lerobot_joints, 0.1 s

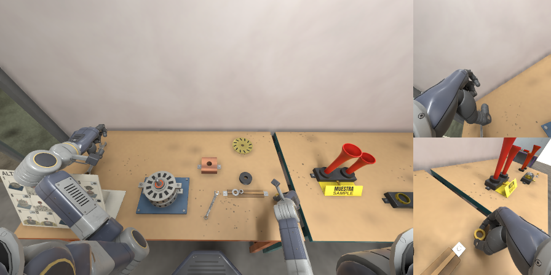R joints -7 -13 18 83 -30 -36 88, 404 -351 17, 37 14 -92, 33 -94 0, 15, tips 15 25 124, 15 65 125, 7 44 67, -9 41 59, -21 41 53. L joints 12 17 34 109 32 -79 -42, 493 387 315, 39 0 -92, -92 1 -39, 29, tips 16 -16 107, 16 -78 107, 7 -43 74, -10 -40 66, -22 -39 60. Torso joints 803. Base. Head 0 50. Camera 110 0 810, 64 0 -77, 0 -100 0
{"right_j1.pos": -6.6, "right_j2.pos": -13.3, "right_j3.pos": 18.4, "right_j4.pos": 82.6, "right_j5.pos": -30.2, "right_j6.pos": -36.3, "right_j7.pos": 87.9, "right_grip.pos": 15, "right_thumb_x.pos": 15.3, "right_thumb_y.pos": 24.9, "right_thumb_z.pos": 124.2, "right_index_x.pos": 15.4, "right_index_y.pos": 64.9, "right_index_z.pos": 125.4, "right_middle_x.pos": 6.8, "right_middle_y.pos": 44.0, "right_middle_z.pos": 66.6, "right_ring_x.pos": -9.5, "right_ring_y.pos": 41.1, "right_ring_z.pos": 59.2, "right_little_x.pos": -21.1, "right_little_y.pos": 40.8, "right_little_z.pos": 53.3, "left_j1.pos": 11.7, "left_j2.pos": 17.3, "left_j3.pos": 33.9, "left_j4.pos": 108.6, "left_j5.pos": 32.3, "left_j6.pos": -79.0, "left_j7.pos": -42.1, "left_grip.pos": 30, "left_thumb_x.pos": 15.7, "left_thumb_y.pos": -16.5, "left_thumb_z.pos": 106.7, "left_index_x.pos": 15.9, "left_index_y.pos": -78.0, "left_index_z.pos": 107.2, "left_middle_x.pos": 6.6, "left_middle_y.pos": -43.1, "left_middle_z.pos": 73.7, "left_ring_x.pos": -9.8, "left_ring_y.pos": -40.3, "left_ring_z.pos": 65.8, "left_little_x.pos": -21.6, "left_little_y.pos": -38.8, "left_little_z.pos": 59.6, "t1.pos": 803.4, "forward.pos": 0.0, "left.pos": 0.0, "turn_left.pos": 0.0, "pan.pos": 0.1, "tilt.pos": 49.9}

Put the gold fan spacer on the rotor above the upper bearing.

{"right_j1.pos": -7.2, "right_j2.pos": -14.6, "right_j3.pos": 17.7, "right_j4.pos": 86.6, "right_j5.pos": -28.4, "right_j6.pos": -38.9, "right_j7.pos": 86.0, "right_grip.pos": 0, "right_thumb_x.pos": 15.4, "right_thumb_y.pos": 30.4, "right_thumb_z.pos": 123.2, "right_index_x.pos": 16.1, "right_index_y.pos": 59.3, "right_index_z.pos": 124.1, "right_middle_x.pos": 6.8, "right_middle_y.pos": 44.5, "right_middle_z.pos": 66.6, "right_ring_x.pos": -9.6, "right_ring_y.pos": 40.7, "right_ring_z.pos": 59.2, "right_little_x.pos": -20.7, "right_little_y.pos": 40.1, "right_little_z.pos": 53.7, "left_j1.pos": 11.7, "left_j2.pos": 17.3, "left_j3.pos": 33.9, "left_j4.pos": 108.7, "left_j5.pos": 32.3, "left_j6.pos": -79.0, "left_j7.pos": -42.1, "left_grip.pos": 30, "left_thumb_x.pos": 15.6, "left_thumb_y.pos": -16.3, "left_thumb_z.pos": 106.5, "left_index_x.pos": 15.8, "left_index_y.pos": -77.9, "left_index_z.pos": 107.2, "left_middle_x.pos": 6.6, "left_middle_y.pos": -43.1, "left_middle_z.pos": 73.8, "left_ring_x.pos": -9.8, "left_ring_y.pos": -40.7, "left_ring_z.pos": 65.3, "left_little_x.pos": -21.4, "left_little_y.pos": -38.8, "left_little_z.pos": 59.6, "t1.pos": 803.4, "forward.pos": 0.0, "left.pos": 0.1, "turn_left.pos": 0.0, "pan.pos": 0.1, "tilt.pos": 49.9}
